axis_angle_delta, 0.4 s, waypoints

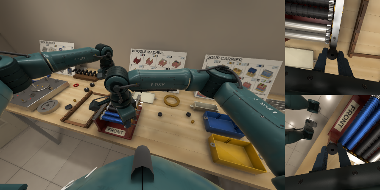R 334 69 141, 0 0 -100, 85 53 0, 24. L 558 174 143, -1 1 -100, 34 94 0, 25. Base. Head 0 42. Camera 112 0 494, 74 0 -67, 0 -100 0

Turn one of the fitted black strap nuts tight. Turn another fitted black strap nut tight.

right rotation: 0.00 -0.01 -1.00 53.3; gripper: 0.0
left position: 0.2 -0.2 0.0; rotation: -0.01 0.00 -1.00 53.4; gripper: 0.0
base: 0.0 0.0 0.0
